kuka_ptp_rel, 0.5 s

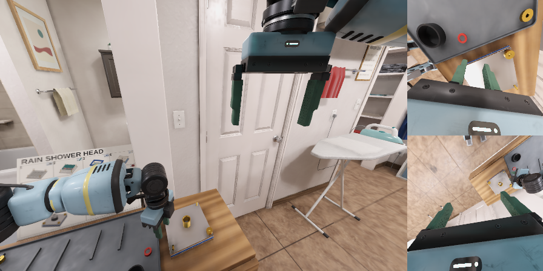R joints 154 21 -87 76 -52 115 -115, 419 -107 486, 0 0 -100, 0 100 0, 110. L joints 109 35 -94 101 87 -85 -37, 492 153 82, 0 0 -100, 98 -22 1, 36. Torso joints 452. Base. Camera 180 3 545, 93 3 -36, 3 -100 0

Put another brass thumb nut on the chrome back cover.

R: PTP_REL {A1 0.06, A2 0.01, A3 0.03, A4 -0.05, A5 0.00, A6 0.05, A7 -0.03}
L: PTP_REL {A1 -0.63, A2 20.19, A3 0.79, A4 6.01, A5 -0.50, A6 -0.41, A7 24.11}
